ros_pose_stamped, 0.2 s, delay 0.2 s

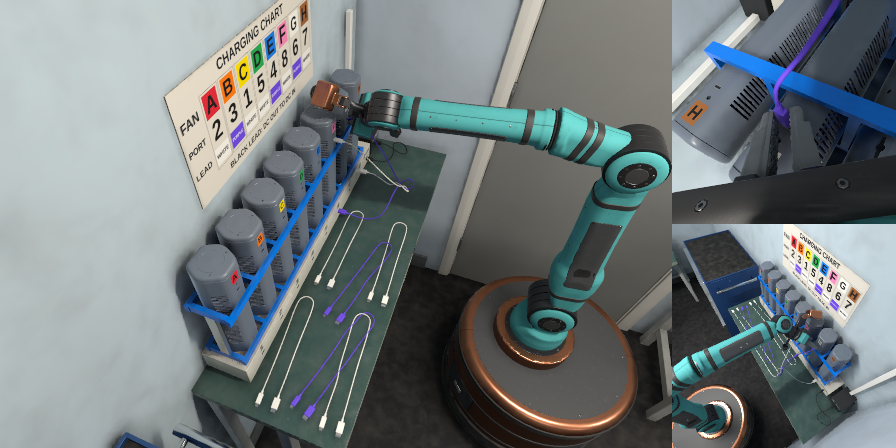R 786 20 1103, 64 -46 -62, -10 74 -66, 13. Camera 308 947 1833, 33 -57 -75, -87 -50 0
pose: {position: {x: 0.7862, y: 0.0204, z: 1.1029}, orientation: {x: -0.166, y: 0.884, z: -0.319, w: 0.300}}
gripper: {position: 0.0126}

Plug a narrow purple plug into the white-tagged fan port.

pose: {position: {x: 0.7980, y: 0.0223, z: 1.1029}, orientation: {x: -0.169, y: 0.884, z: -0.319, w: 0.299}}
gripper: {position: 0.0000}
